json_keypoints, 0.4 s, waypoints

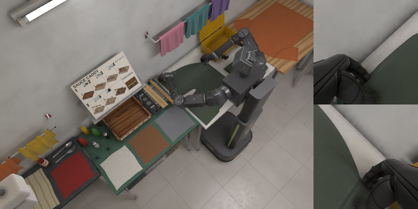R 542 -150 14, 0 0 -100, 100 0 0, 32, tips 12 15 104, 18 60 106, 3 59 105, -10 59 102, -23 60 92. L 654 264 14, 0 0 -100, -100 0 0, 30, tips 13 -16 105, 18 -58 106, 4 -59 105, -10 -59 102, -23 -60 92. Base. Camera -380 967 1821, 43 -24 -87, -64 -76 -10
{"right": {"points": [541.9, -149.9, 134.3, 516.2, -150.1, 14.3, 568.0, -150.2, 14.4], "thumb": [12.4, 15.2, 104.5], "index": [17.6, 59.8, 105.7], "middle": [3.3, 59.4, 105.1], "ring": [-10.4, 59.2, 102.3], "little": [-23.1, 59.8, 91.7]}, "left": {"points": [653.9, 263.7, 133.9, 629.1, 264.0, 13.8, 678.8, 263.8, 13.9], "thumb": [13.3, -16.2, 104.7], "index": [17.6, -58.4, 105.7], "middle": [3.6, -58.8, 105.1], "ring": [-10.4, -58.7, 102.3], "little": [-23.2, -59.8, 91.7]}, "base": [0.0, 0.0, 0.000]}

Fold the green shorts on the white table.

{"right": {"points": [538.1, -150.3, 130.9, 519.6, -150.7, 10.9, 556.2, -150.7, 10.8], "thumb": [12.3, 22.4, 104.6], "index": [17.7, 49.2, 104.9], "middle": [3.3, 51.3, 105.1], "ring": [-10.4, 50.6, 102.4], "little": [-23.2, 51.6, 91.7]}, "left": {"points": [649.5, 263.6, 132.2, 632.7, 263.8, 12.2, 666.0, 263.6, 12.1], "thumb": [13.0, -24.3, 104.3], "index": [17.7, -47.9, 105.4], "middle": [3.6, -50.5, 105.1], "ring": [-10.4, -50.5, 102.3], "little": [-23.2, -51.6, 91.7]}, "base": [0.1, 0.2, 0.000]}
